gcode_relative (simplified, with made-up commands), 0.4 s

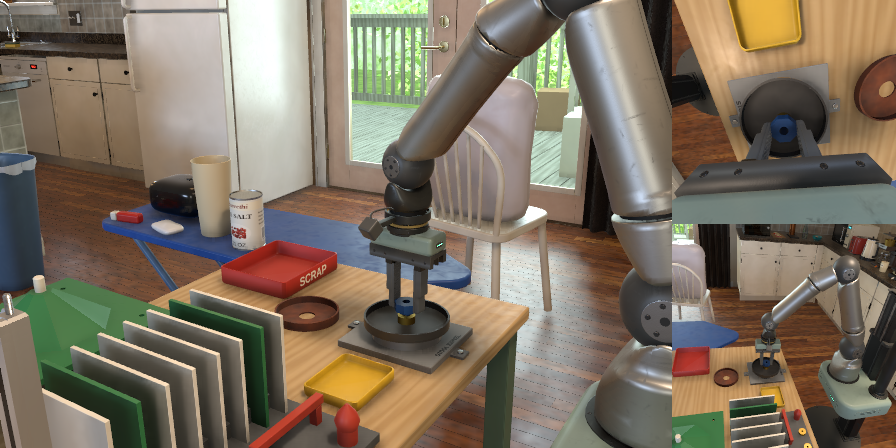R 425 -70 69, 0 0 -100, 100 -8 0, 34. Base. Camera -58 817 533, 54 -78 -32, -83 -56 -2

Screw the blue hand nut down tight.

G91 G1 X-0.5 Y-1.0 Z-0.4 A0.1 B0.0 C-48.7 S24.3
